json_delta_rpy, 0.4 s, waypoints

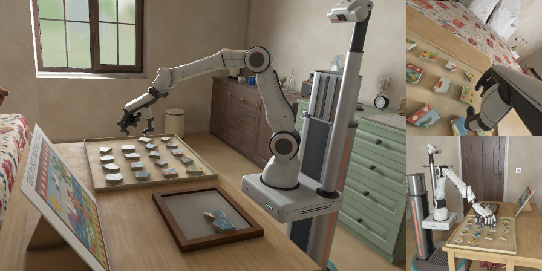R 584 -395 83, 0 -1 -100, 97 -25 0, 34, tips 22 28 160, 22 105 163, 9 62 105, -14 57 94, -30 55 85. Base. Camera 931 988 529, -42 -86 -30, -90 43 7

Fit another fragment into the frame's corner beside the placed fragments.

{"arm": {"position": {"x": 32.5, "y": -7.8, "z": -40.8}, "rotation": {"roll": -0.1, "pitch": -1.3, "yaw": 2.8}, "grip": 0.26, "thumb": {"thumb_x": -0.6, "thumb_y": -1.2, "thumb_z": 3.0}, "index": {"index_x": -0.5, "index_y": 1.1, "index_z": 2.0}, "middle": {"middle_x": -0.1, "middle_y": 0.3, "middle_z": -0.2}, "ring": {"ring_x": -0.2, "ring_y": 0.4, "ring_z": 0.0}, "little": {"little_x": 0.4, "little_y": 0.0, "little_z": 0.1}}, "base": {"forward": -0.1, "left": -0.2, "turn_left": 0.0}}
